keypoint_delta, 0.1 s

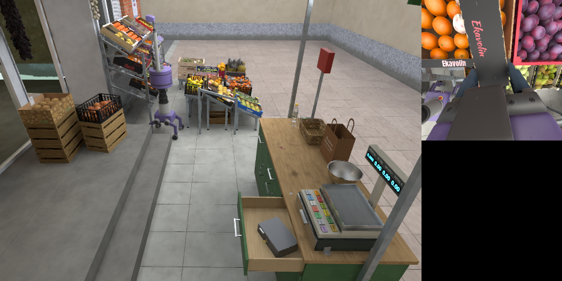R -1054 1139 4518, -63 77 14, -9 -25 96, 70. Base. Camera 1589, 0 53 85, 100 0 0

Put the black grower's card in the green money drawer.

R522496490497499515522510508 B500500500
